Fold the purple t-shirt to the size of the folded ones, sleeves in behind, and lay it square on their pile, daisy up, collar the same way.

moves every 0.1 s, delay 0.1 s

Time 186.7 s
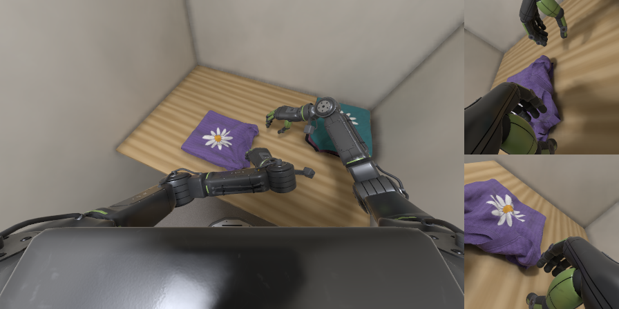C560 R545632362481598508415479549041t515519624i521575625m504576625r487575622l473577609e596600277 L524633314484598507507508401041t515481624i521425626m504425625r487424622l473423610e459607283 E500560

R491495500
R488494500500499499500t500501500m501500500r500499500
R485493501500499499500i500499500m500499500
R484494501500498498500i501500500m500500501l500499500
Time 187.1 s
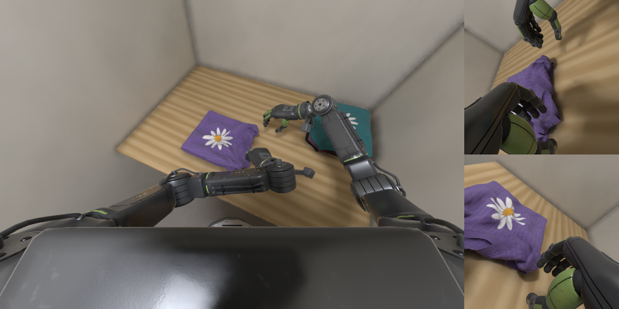C560 R541631362482598508414481548040t515519624i521575625m504575625r487575622l473577609e594599279 L524633314484598507507508401041t515481624i521425626m504425625r487424622l473423610e459607283 E500560

R483495501499498498500t500505500i500498500m500499500
R483495500499498498500t500501500i500499500
R483496500t500499500
R483497500500499498500t500498500i500499500m500499500r500499500
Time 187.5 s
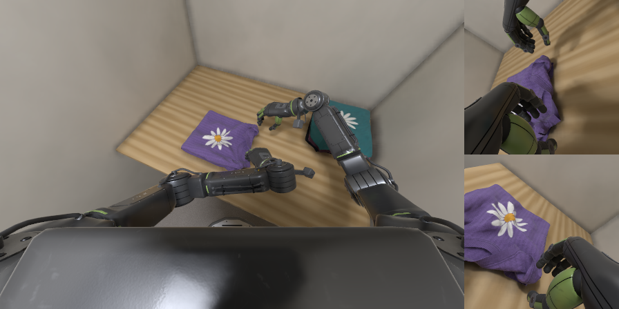C560 R534629363485599506412484545037t515521624i521574625m504574625r487575622l473576609e590599283 L524633314484598507507508401041t515481624i521425626m504425625r487424622l473423610e459607283 E500560

R483498500500498498500
R482498500500498499500i500501500m500501500l500499500
R483500500500499499500t500505500i500498500m500499500
R483500500t500501500i500500501m500499500r500499500
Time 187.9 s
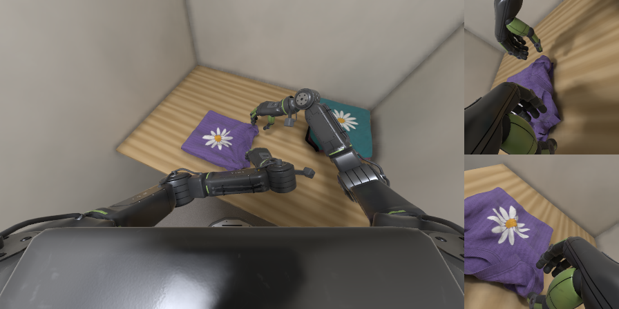C560 R527629363487599506411486543037t515521624i521573625m504574625r487574622l473576609e586599286 L525633314484598507507508401041t515481624i521425626m504425625r487424622l473423610e459607283 E500560

R483501499t500505500i500497500m500498500
R484504498t500501500i500499500m500499500l500499500
R487507498t500499500
R491510499t500497500i500501500
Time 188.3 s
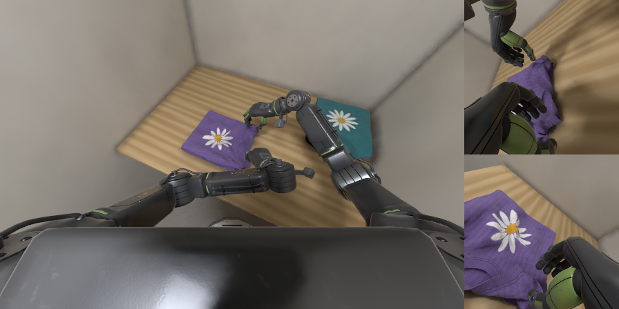C560 R521631363487599506411486543033t515524624i521571626m504572625r487573622l473575609e583600286 L525633314484598507507508401041t515481624i521425626m504425625r487424622l473423610e459607283 E500560

R495513499
R498515499
R499514499
R499511498
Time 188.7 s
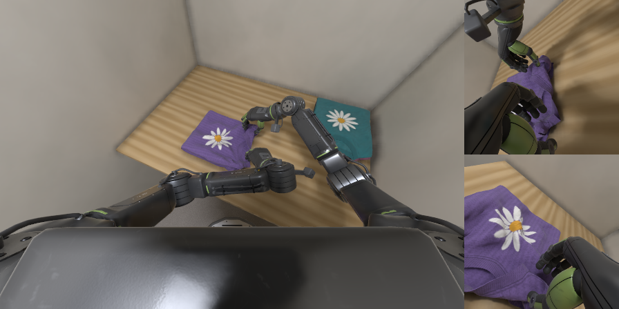C560 R519638363487599506411486544035t515522624i521572626m504572625r487573622l473575609e581602285 L525633314484598507507508401041t515481624i521425626m504425625r487424622l473423610e459607283 E500560

R499508498
R499505499
hold
hold
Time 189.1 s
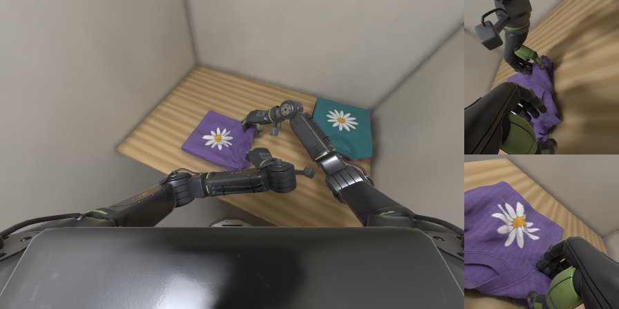C560 R519641363487599506411486543035t515522624i521572626m504572625r487573622l473575609e581602285 L525633314484598507507508401041t515481624i521425626m504425625r487424622l473423610e459607283 E500560

R499499499
hold
Ri500499500r500495500l499496500
Rt500507499i500496499m500498500r500494500l499494500
Rt500503500i500497500m500497500r500498500l500498500
Rt501509498i500495499r500497500l500497500
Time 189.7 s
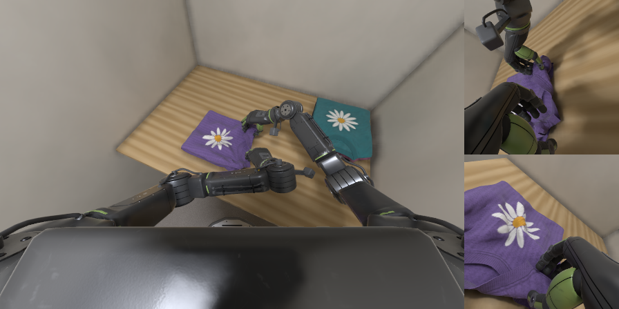C560 R519641363487599506411486543029t515525624i521569625m504570625r487568622l472570609e581602285 L525633314484598507507508401041t515481624i521425626m504425625r487424622l473423610e459607283 E500560

Rt500499500i500501500m499500500r501500500l500500499
Rt500507498i500496499m500498499r500496500l500496500
Rt499500501i500498500m500496500r500499500l500499500
Rt500503500i500498500m500498500r500498500l500498500
